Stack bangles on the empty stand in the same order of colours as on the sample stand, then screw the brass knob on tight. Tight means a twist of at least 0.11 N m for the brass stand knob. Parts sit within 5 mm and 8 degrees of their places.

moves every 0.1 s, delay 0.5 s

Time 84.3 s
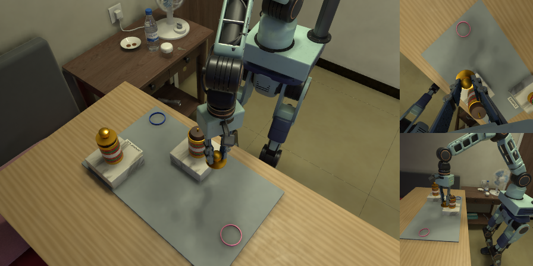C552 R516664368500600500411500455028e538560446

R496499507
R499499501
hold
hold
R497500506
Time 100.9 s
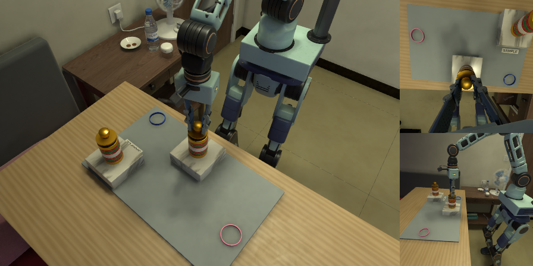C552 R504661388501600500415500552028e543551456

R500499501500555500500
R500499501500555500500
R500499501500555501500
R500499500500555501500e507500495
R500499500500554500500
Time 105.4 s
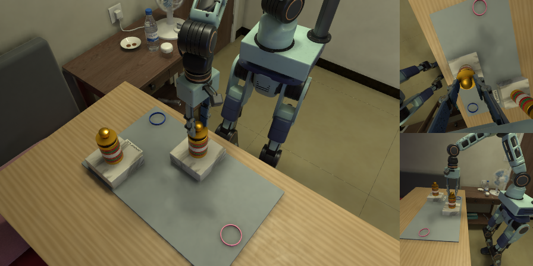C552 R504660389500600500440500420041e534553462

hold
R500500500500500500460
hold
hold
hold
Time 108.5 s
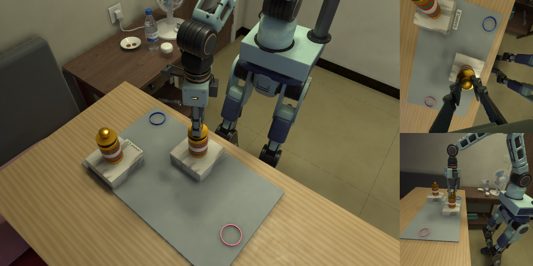C552 R504661388500600500522500598028e549551453

R499499500500549500500
R499499500500543501500
R499499500500534501500e504500497
R499499500500521500500
R499499500500508500500
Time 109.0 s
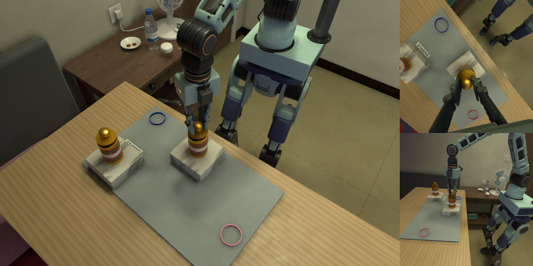C552 R504661388500600500593500537028e554552449

hold
hold
R499499500500501500532
hold
hold
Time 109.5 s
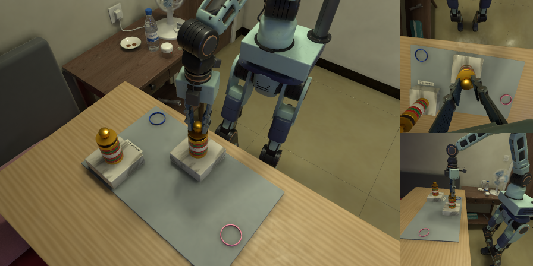C552 R504661389501600500595500469028e557552447

hold
hold
hold
R500498500
R501487501
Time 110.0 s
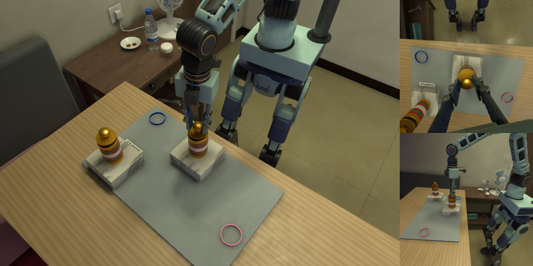C552 R504660389500600500595500468041e557552447

R502474503499499501500
R504469506496495504500
R506472509493491506500
R508477511492489507500
R508481513491488508500
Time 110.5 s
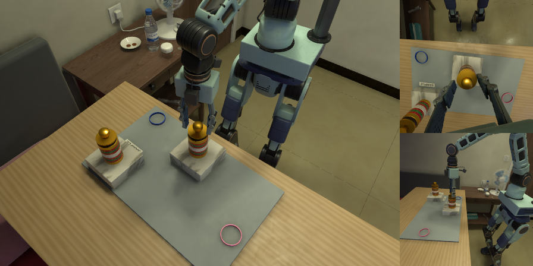C552 R504658389500600500595500468060e557551448

R509484514492489508500
R510487515492490507500
R510490514493491506500
R509493513496494504500
R505496507498497502500
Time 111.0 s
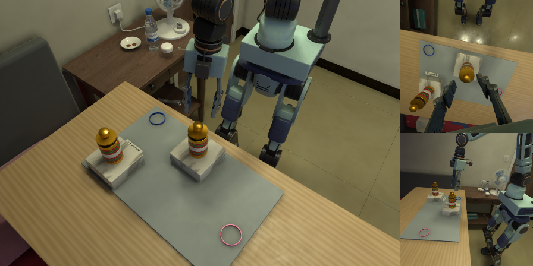C552 R507645393491599489598506481060e563543462

R502499502
hold
hold
hold
hold
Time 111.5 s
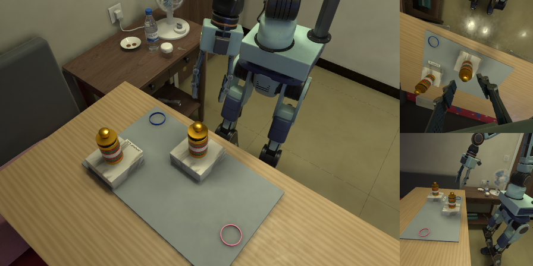C552 R512639400483595474599516495060e569537483

hold
hold
hold
hold
hold
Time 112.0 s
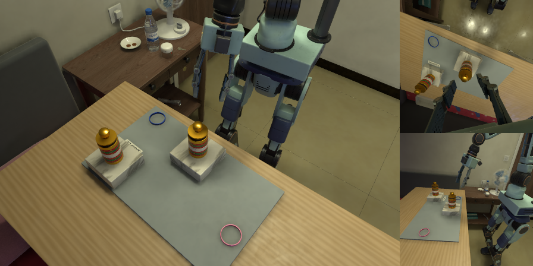C552 R512639401483595474599516495060e569537485

hold
hold
hold
hold
hold
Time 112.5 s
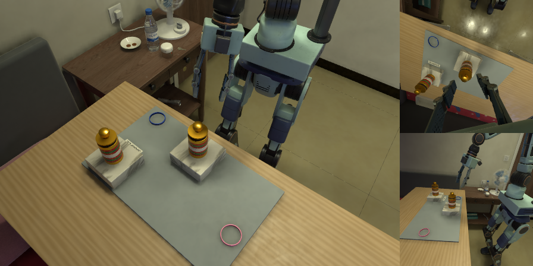C552 R512639400483595474599516495060e569537485

done
